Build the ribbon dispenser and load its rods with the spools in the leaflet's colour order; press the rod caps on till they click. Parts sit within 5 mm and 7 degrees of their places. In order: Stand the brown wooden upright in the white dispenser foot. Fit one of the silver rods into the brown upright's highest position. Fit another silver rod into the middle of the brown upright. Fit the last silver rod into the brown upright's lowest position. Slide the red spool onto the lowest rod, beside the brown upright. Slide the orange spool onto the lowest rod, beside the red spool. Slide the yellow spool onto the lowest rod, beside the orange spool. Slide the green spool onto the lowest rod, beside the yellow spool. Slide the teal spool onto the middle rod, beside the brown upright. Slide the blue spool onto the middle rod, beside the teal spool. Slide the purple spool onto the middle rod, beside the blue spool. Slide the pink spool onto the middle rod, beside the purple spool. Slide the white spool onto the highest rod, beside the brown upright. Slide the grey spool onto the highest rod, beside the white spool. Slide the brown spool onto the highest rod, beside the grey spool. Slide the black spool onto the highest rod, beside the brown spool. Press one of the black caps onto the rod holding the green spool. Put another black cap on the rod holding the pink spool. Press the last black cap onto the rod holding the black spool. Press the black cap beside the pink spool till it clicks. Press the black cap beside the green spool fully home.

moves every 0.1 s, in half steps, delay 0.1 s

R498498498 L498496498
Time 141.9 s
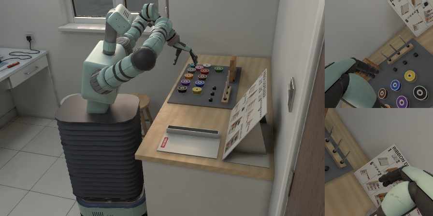C530 R522640598500600500600500494080t513490603i518589604m503590605e478605527 L504640674500600500400500506081t513510603i518411604m503410605e468619745

R496492500 L496492498
R494478500500500498500e492478502 L494480500500500498500e490480500
R494464500e484458503 L494464500e482460501
R492452500e480448505 L490452500e482448499
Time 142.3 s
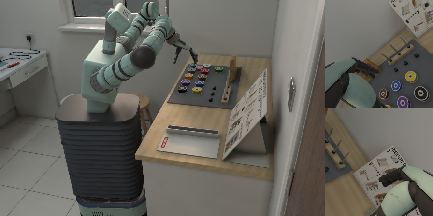C530 R522637598500600500600500494080t513490603i518589604m503590605e477603527 L504637674501600500400501506081t513510603i518411604m503410605e467617745

R492446498e482448505 L492446500e488450498
R496446498e484448505 L498446498e490450496
R500454498e486454506 L500454498e490452498
R502460498e488458506 L500460498e490456498
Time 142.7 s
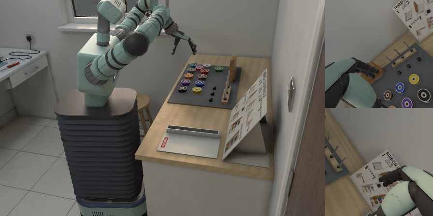C530 R520626598500600500600500494080t513490603i518589604m503590605e472591528 L503626674501600500400501506081t513510603i518411604m503410605e463605745

R500464500e490460504 L500462498e490460500
R498464500e490460504 L498462500e492460500
R498458498e490458504 L498458500e492458500
R498456498e490456506 L498456498e492456498
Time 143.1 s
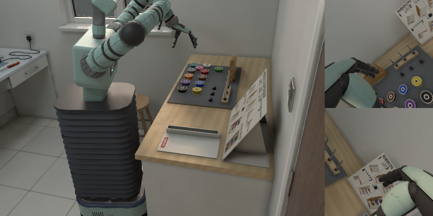C530 R521619598500600500600500494080t513490603i518589604m503590605e469581529 L503619674501600500400501506081t513510603i518411604m503410605e461596745

R498460498e490458506 L498460498e494458498
R500462498e492460506 L500462498e494460498
R502464498e494460506 L502464498e494460498
R502472500e496462504 L500470498500500500500e494462500
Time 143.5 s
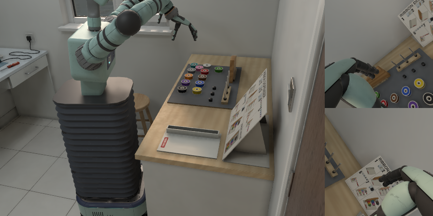C530 R521609597500600500600500494080t513490603i518589604m503590605e467571530 L504609674501600500400501506081t513510603i518411604m503410605e459586744

R500482500500500500500e498472504 L500480498e496470500
R498494498e500488502
L498498500
L500498500500500500500
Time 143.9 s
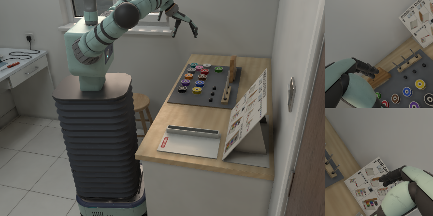C530 R522607598500600500600500494080t513490603i518589604m503590605e466565531 L504606674500600500400500506081t513510603i518411604m503410605e458580744

hold
L496494498
Re508512498
Re524536495
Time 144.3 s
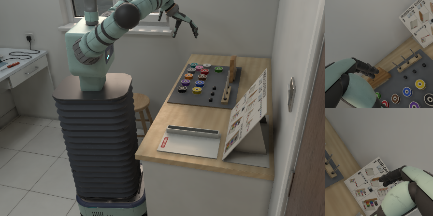C530 R522607598500600500600500494080t513490603i518589604m503590605e466565531 L505606674500600500400500506081t513510603i518411604m503410605e458580744

Re536558493
Re540566497
Re538566501
Re536564507
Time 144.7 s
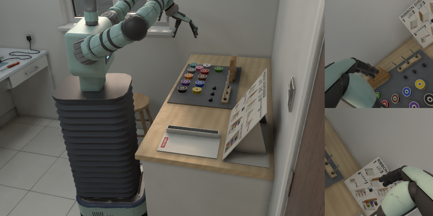C530 R522606597500600500600500494080t513490603i518589604m503590605e472576530 L504606674500600500400500506081t513510603i518411604m503410605e458580744

Re536566513
Re532560515
R494502500e525552517 L500498502t500498501i500502501m500503500e500498500
R480526501e512538502 L518510513494496498500t500492501i500508501m500508500e494516512
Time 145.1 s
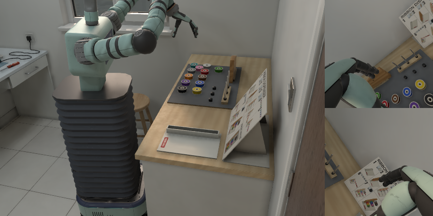C530 R522606597500600500600500494080t513490603i518589604m503590605e480590532 L504606674500600500400500506081t513510603i518411604m503410605e457580744

R466552501e497524484 L539522525486492496500t500489501i500511501m500512500
R454566494500496498500e483520463 L557528538482490491500t500493500i500510500m500511500
R449572484502492496500e472518449 L567534544480488489500t500495500i500504500m500505500
R451564460504484490500e449522422 L569538544480486489500t500496500i500502500
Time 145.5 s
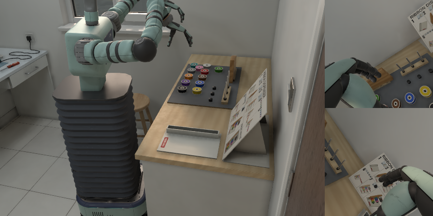C530 R514619597502600500600498496080t513490603i518589604m503590605e479597528 L515612680504599489400504500065t513500604i518423605m503423605e454585748

R458548439506476486500e427536405 L569538542478486489500t500485500i500508500m500505499
R468528427507472484500 L569536542478488489500t500496500i500502500m500501500
R479516425507470482500 L569540544480488489500t500501500i500499500
R484508427507472480500 L571540544478486489500t500506500
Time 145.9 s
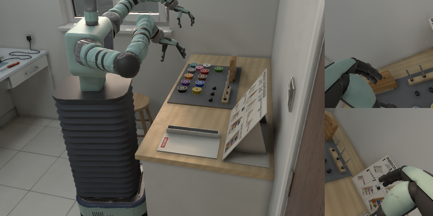C530 R507629584513599506598486514080t513490603i518589604m503590605e464604509 L531621690513596474401510489053t513492605i518427606m503425605e451590751

R486506428507472482500 L570540546478486489500
R486504428507472482500 L568540546478486489500
R484504431507472482500 L565538544480486489500
R488504448506478486500 L545526532486490492500
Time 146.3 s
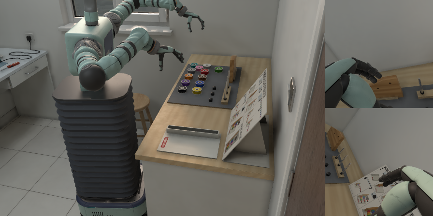C530 R505630570523596514591473531080t513490603i518589604m503590605e435607494 L545629698521590463403513478060t513497605i518424606m503424605e452596752

R493502460504488488500e418412509 L525512517492494494500
R495500466502492490500e434330554 L518508511494496496500
R493504478502488494500e467298597 L516508511
R491502482502484494500e496336610 L514506512496498498500
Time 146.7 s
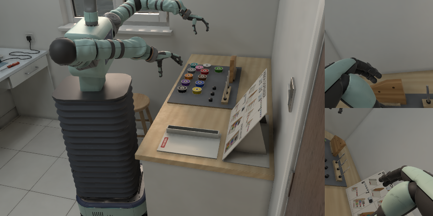C530 R504631559531593520583463542080t513490603i518589604m503590605e415584497 L553634703527586457405515472060t513497605i518424606m503424605e454600752

R491500464504480488500e505402584 L508504510496498498500
R490500440507476482500e499468532
R486504433507476482500e496506494 L498496496
R486506441504480486500e501516484
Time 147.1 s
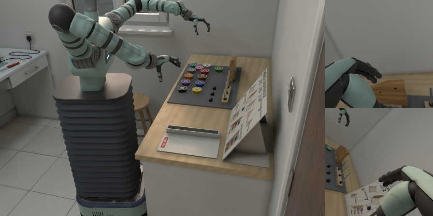C530 R502632551536589529572454552080t513490603i518589604m503590605e414561513 L555635705528585455406516471060t513497605i518424606m503424605e455601752

R489504466502486492500
hold
hold
hold
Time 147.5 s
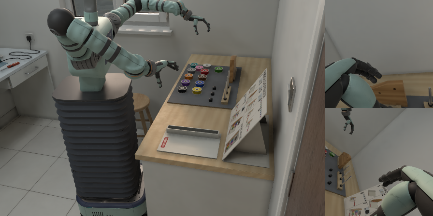C530 R501633544538586533565450557080t513490603i518589604m503590605e413563511 L555635704528585455406516471060t513497605i518424606m503424605e455601752

R498496502
hold
R496496498 L496494496
R494494498 L494492496
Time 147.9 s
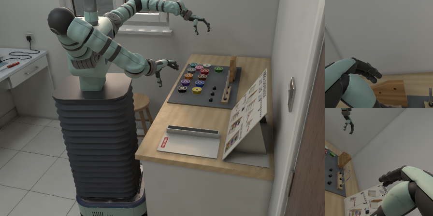C530 R501633545537587533565450557080t513490603i518589604m503590605e413563511 L555635704528585455406516471060t513497605i518424606m503424605e455601752

hold
hold
hold
hold
B500501499
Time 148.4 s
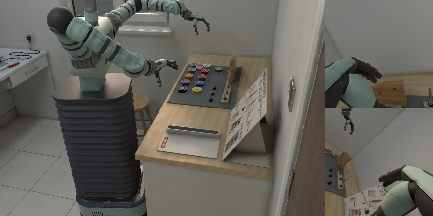C530 R501632545538587533565450557080t513490603i518589604m503590605e413562512 L555634704528585455406516471060t513497605i518424606m503424605e455601752

B505506491
B515516475
B525527459
B532534448
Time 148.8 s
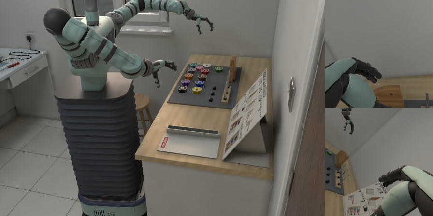C530 R499632543539586532567449555080t513490603i518589604m503590605e412562515 L559633700527585455405517475060t513497605i518424606m503424605e463601753

B533535446
B529532453
B521523466
B510510483
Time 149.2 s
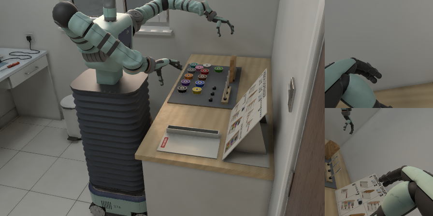C530 R504632546543587524576451543080t513490603i518589604m503590605e410562528 L589636691518585450402515491060t513497605i518424606m503424605e496601756

hold
hold
hold
hold
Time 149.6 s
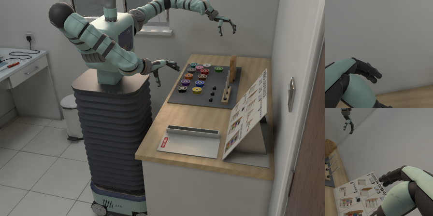C530 R500632543544586525576449541080t513490603i518589604m503590605e409562531 L588633686518585451402516493060t513497605i518424606m503424605e502600756

hold
hold
hold
hold
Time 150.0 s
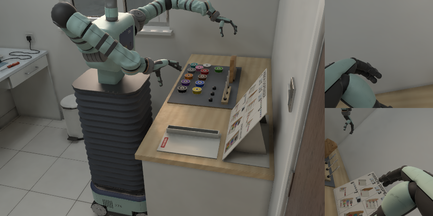C530 R503632544544587524576450542080t513490603i518589604m503590605e410562530 L590635688517585450401515492060t513497605i518424606m503424605e503601756

hold
L506516514506504502500
L521538533510510504500
L528554545514514504500
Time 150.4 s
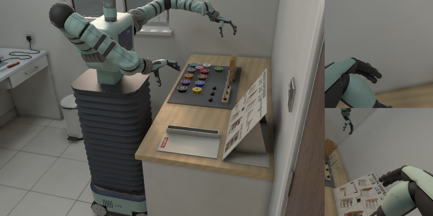C530 R501632544544586524576450542080t513490603i518589604m503590605e409562531 L590636688516586452401515494060t513497605i518424606m503424605e502601756

L530560553518516505500
L530560555518516505500
L528560553518516505500
L528562551520516505500
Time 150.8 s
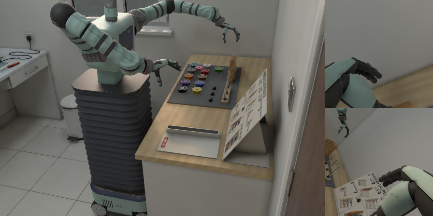C530 R502632544544587524576450542080t513490603i518589604m503590605e409562531 L597651701506592462401510509060t513497605i518424606m503424605e505606754

L530562551520516505500
L530562551518514505500
L528560551518514505500
L523548543516512503500
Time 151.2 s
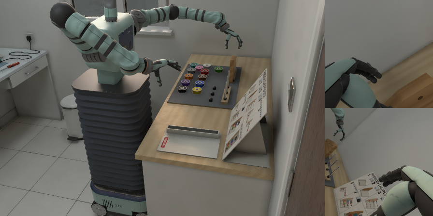C530 R502632544544587524576450542080t513490603i518589604m503590605e409562531 L604666713498597474403504522060t513497605i518424606m503424605e511615749

L517534531512510502500
L507516516508506500500
L500502504
hold
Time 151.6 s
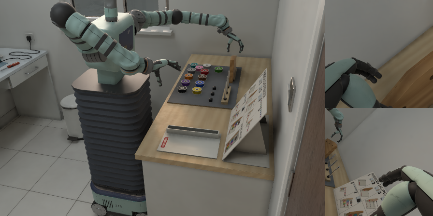C530 R502632544544587524576450542080t513490603i518589604m503590605e409562531 L607673719495598482404500529060t513497605i518424606m503424605e516621743

L498496500
hold
L498500500t500498500i500502500m500503500
L496516496t500496500i500504500m500505500
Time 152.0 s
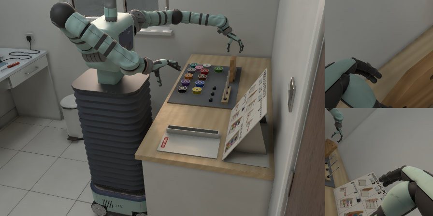C530 R502632544544587524576450542080t513490603i518589604m503590605e409562531 L607673719495598482404500528060t513497605i518424606m503424605e516621743

L496534494t500496500i500504500m500505500
L496542494t500496500i500504500m500505500
L494544494t500496500i500504500m500505500
L494542492t500496500i500504500m500505500
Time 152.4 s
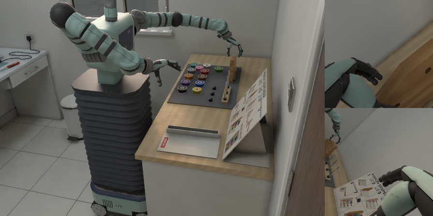C530 R502632544544587524576450542080t513490603i518589604m503590605e409562531 L607681718495598482404500528050t513493605i518429606m504430605e516625742

L494542492t500496500i500505500m500505500
L496542492t500496500i500505500m500505500
L496538494502498500500t500496500i500505500m500505500
L496520496t500496500i500505500m500505500
